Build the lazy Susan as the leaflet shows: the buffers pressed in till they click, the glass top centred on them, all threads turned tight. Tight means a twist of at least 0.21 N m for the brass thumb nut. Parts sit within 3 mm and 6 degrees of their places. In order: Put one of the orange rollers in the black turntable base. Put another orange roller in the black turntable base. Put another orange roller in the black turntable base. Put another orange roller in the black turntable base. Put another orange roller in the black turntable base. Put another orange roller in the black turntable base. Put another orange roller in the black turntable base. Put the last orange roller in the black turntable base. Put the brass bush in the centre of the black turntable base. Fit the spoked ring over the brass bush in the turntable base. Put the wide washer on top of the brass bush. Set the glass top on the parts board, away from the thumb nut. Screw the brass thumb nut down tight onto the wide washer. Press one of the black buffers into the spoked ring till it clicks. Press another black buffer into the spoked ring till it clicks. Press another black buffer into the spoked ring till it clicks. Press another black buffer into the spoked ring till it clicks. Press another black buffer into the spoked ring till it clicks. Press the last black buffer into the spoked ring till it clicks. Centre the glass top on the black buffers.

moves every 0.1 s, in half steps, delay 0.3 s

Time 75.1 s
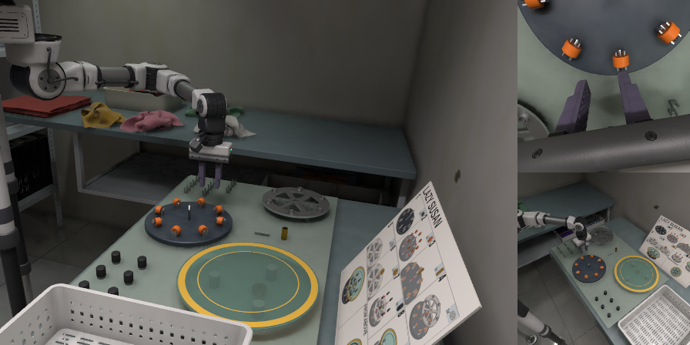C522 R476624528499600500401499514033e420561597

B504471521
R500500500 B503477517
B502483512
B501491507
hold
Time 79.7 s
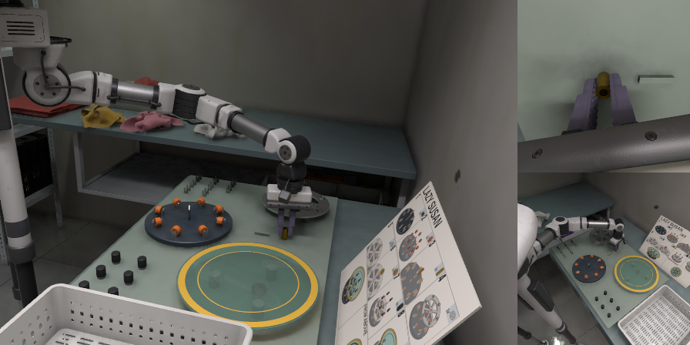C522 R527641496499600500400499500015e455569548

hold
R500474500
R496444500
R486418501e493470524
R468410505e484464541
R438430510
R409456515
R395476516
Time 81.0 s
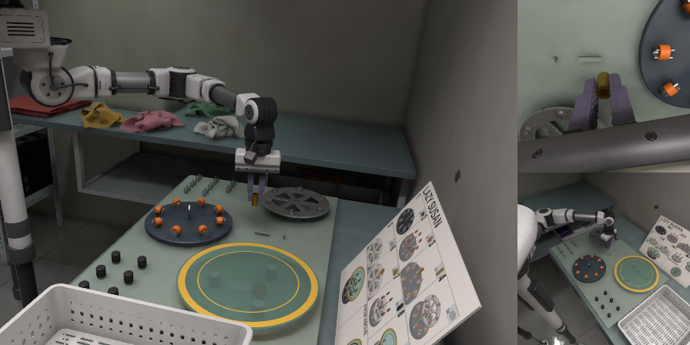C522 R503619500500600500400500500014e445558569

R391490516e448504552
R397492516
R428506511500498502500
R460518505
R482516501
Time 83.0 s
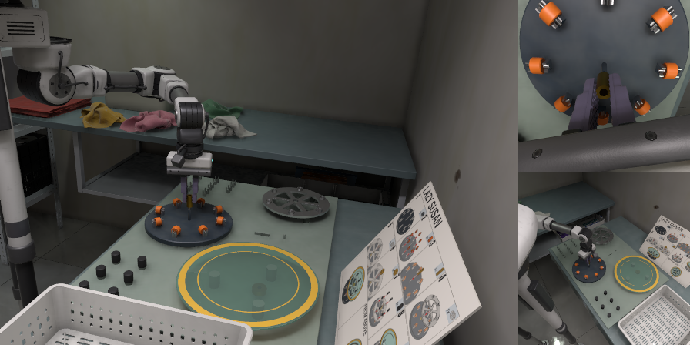C522 R462628506500600500400500496014e427563589

R500518500
R500508500
hold
hold
R500502500500500500516
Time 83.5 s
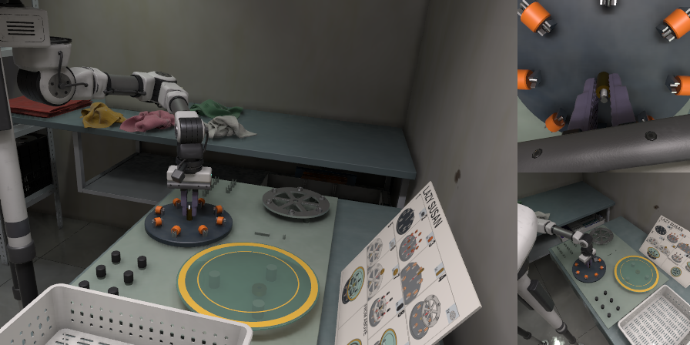C522 R462637506500600500400500496014e427567588

hold
hold
hold
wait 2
R500486500
R500464500
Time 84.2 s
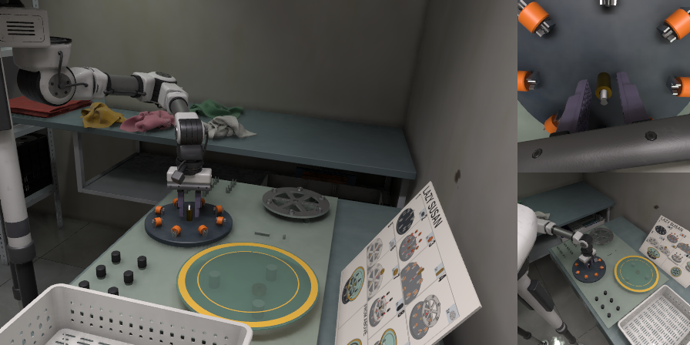C522 R462637506500600500400500496030e427568588

R510444504500498500540
R528436513500496500540e502474500
R551450528500494500540
R575478539500492500540
R588496545500490502531
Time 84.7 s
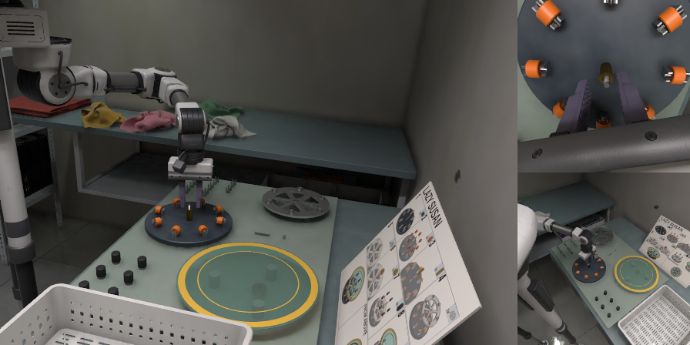C522 R464628507500600500400500495030e427564588

R592502545500492500500
R592504545500492500500
R592504547500492500500
R594502548500492498500
R594502548500492498500e527506475
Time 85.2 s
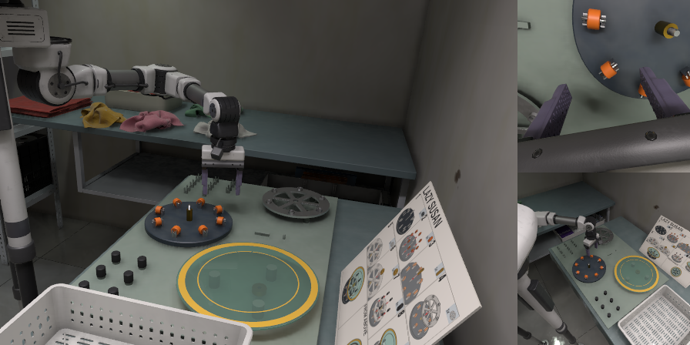C522 R488624519499600500401499487078e429561587

R592502545500492498500
R592504545500492498500
R592504545502492498500
R592504545502492500500
R590504545500492500500
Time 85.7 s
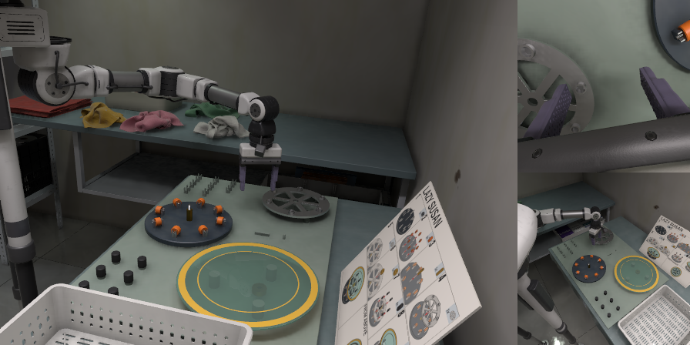C522 R512625531499600499402499480078e437561579

R588504543500492498500
R571510535502492498500
R543518520
R522522509500498498500
R508516504500498498500
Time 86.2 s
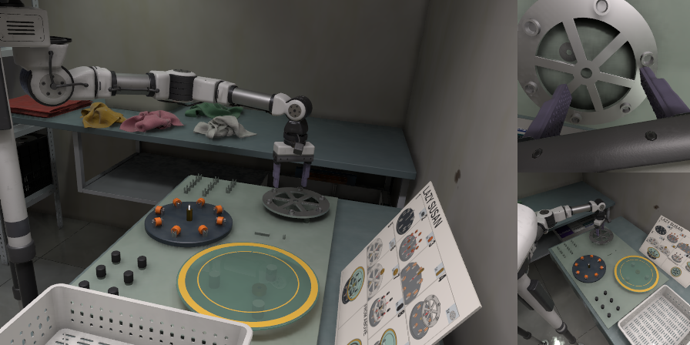C522 R535626542498600499404498473078e449561564

hold
R502502500
hold
hold
hold
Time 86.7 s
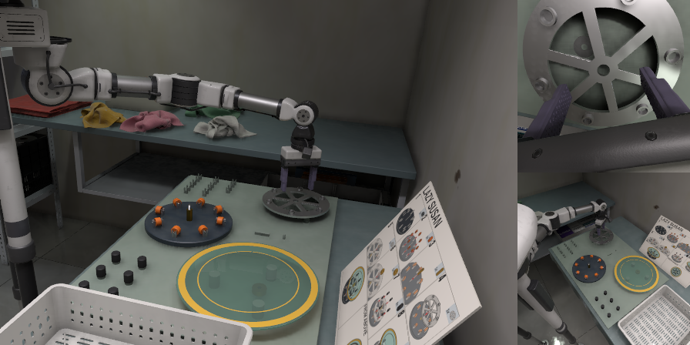C522 R538629544499600499404499471078e450563561

R498526500
R498552500
R500556500
R500540500
R500524500
R500514500
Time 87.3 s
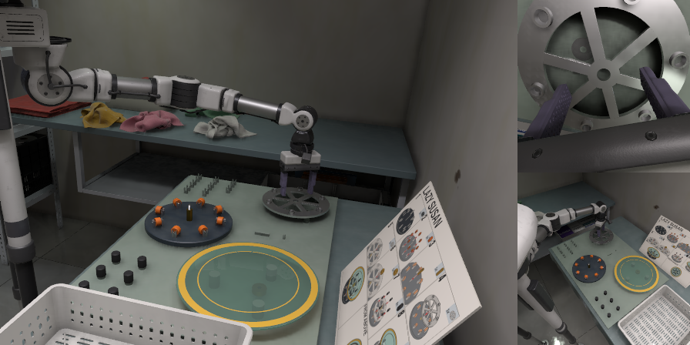C522 R538636544499600499404499471078e450567559

R500506500
hold
hold
R500500500502500500460
R500500500502500500460
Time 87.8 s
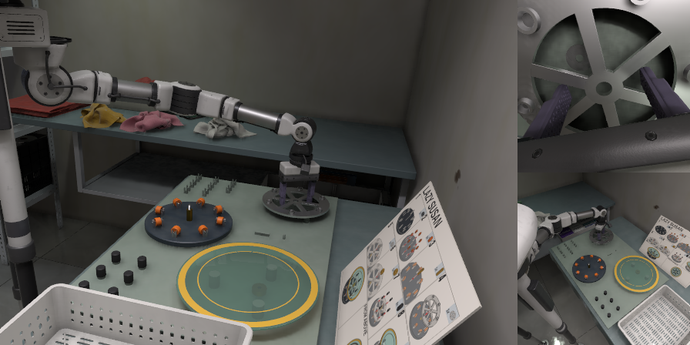C522 R538641544499600499404499471078e450569559

R500500500500500500460
hold
R500500500500500500460
R500500500500500500460
R500500500500500500460
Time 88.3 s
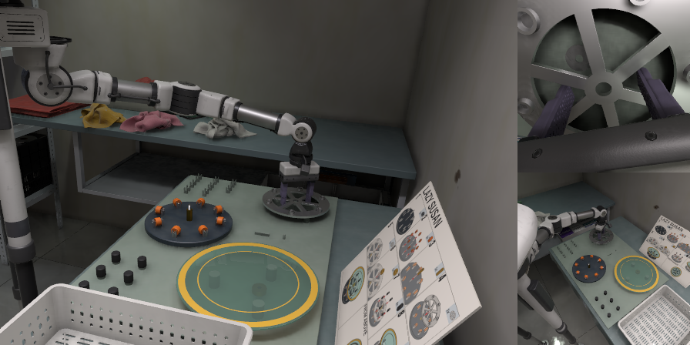C522 R538641544499600500404499471062e450568559

R500500500500500500460
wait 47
R500476500
R496450498
R480428491
R461426481
R437446468
R418472457
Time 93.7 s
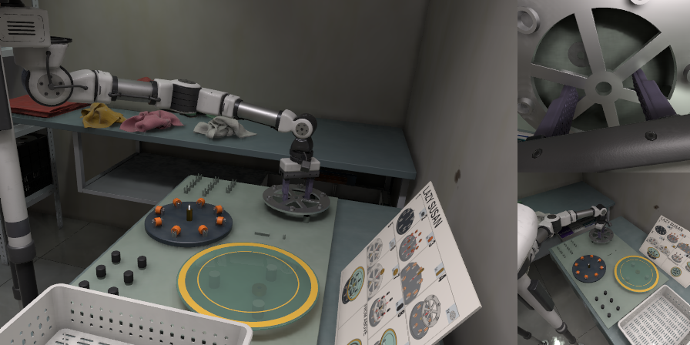C522 R537635543499600500404499471062e449564562

R408488453e454504558
R406492452e456508550
R406496452e458502544
R406498452e467498535
R408496453e467502531
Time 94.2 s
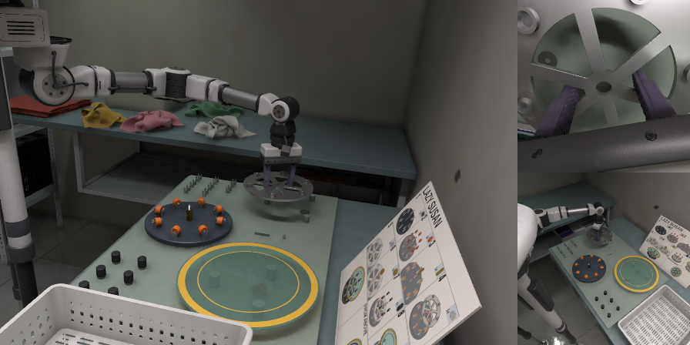C522 R518625534500600500404500471062e438561578

R408496453e473500525
R408496451e475498523
R406498450e481504515
R408492453
R406494452
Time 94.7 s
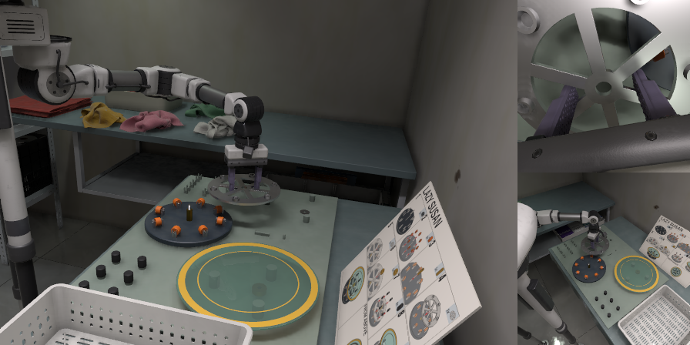C522 R493625521500600500404500471062e430561586

R410498453
R418500457
R443508470
R469516483
R488514492
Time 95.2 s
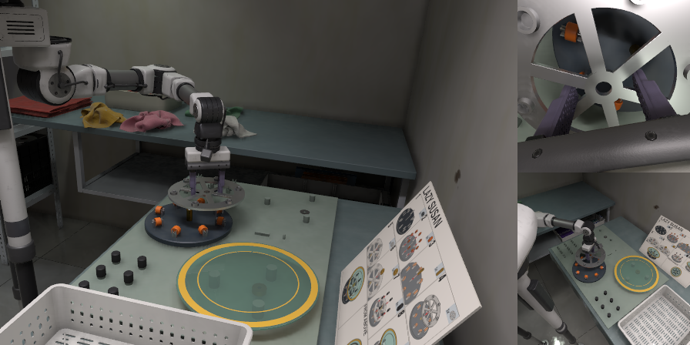C522 R471624510500600500404500471062e427561588

R496508498
hold
hold
R500498500
hold
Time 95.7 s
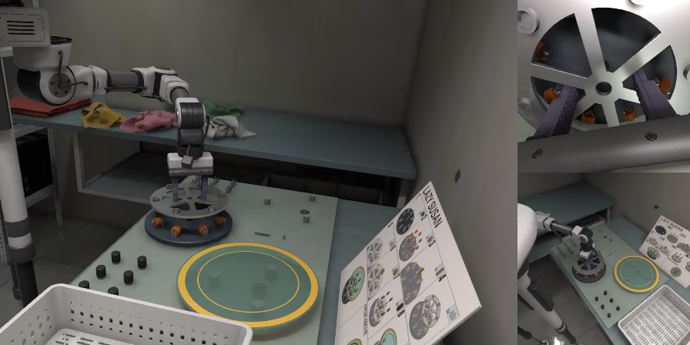C522 R462627506499600500404499471062e427563588

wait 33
R500512500
R500526500
R500528500
R500522500
R498514500
R498508500
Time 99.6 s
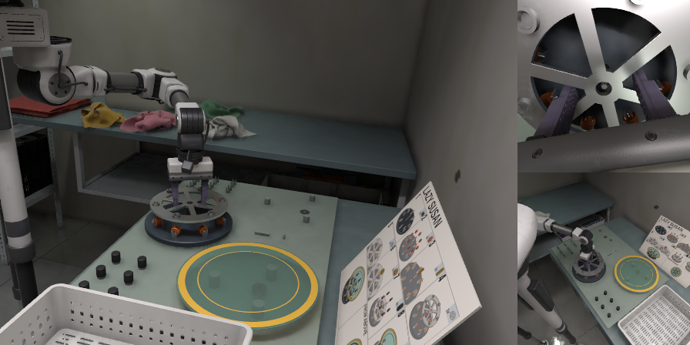C522 R463632506499600500404499471062e427565588

R500506500
R500508500
R500506500
R500502500e496510504
R500500500
